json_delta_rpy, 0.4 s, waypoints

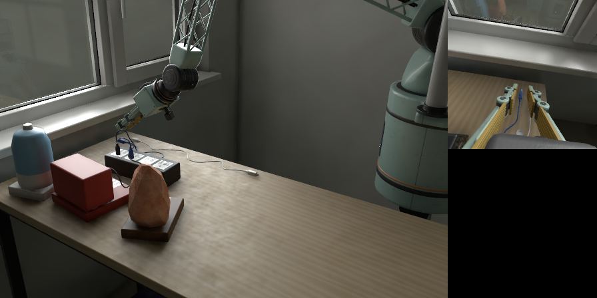R 961 367 77, 77 1 -63, 2 -100 0, 30. Base. Camera -178 1412 643, 51 -76 -40, -83 -56 1

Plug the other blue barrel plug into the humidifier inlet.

{"arm": {"position": {"x": 4.0, "y": 0.3, "z": -12.2}, "rotation": {"roll": -0.1, "pitch": 0.1, "yaw": -0.6}}}
